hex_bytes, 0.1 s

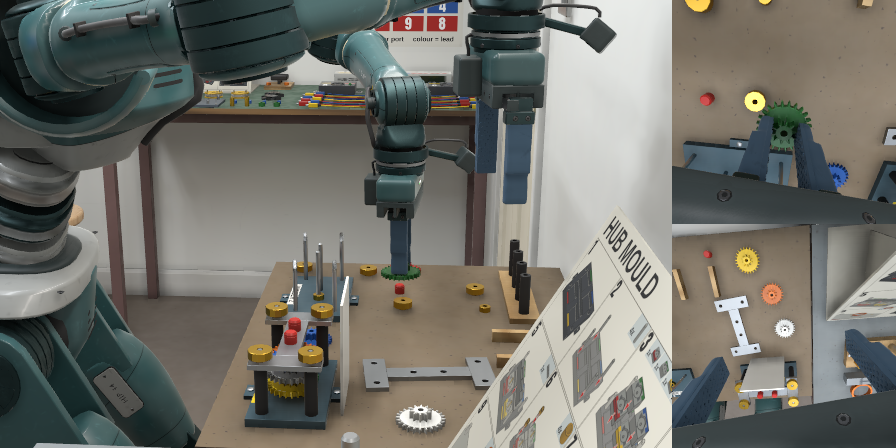R 155 218 903, 0 100 0, 7 0 -100, 110. L 82 405 1202, 2 100 0, -19 0 -98, 22. Base. Camera 485, 0 28 96, 100 1 0

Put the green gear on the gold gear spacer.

8008008008008008000006FB7777977FB8067C5FFF800800800
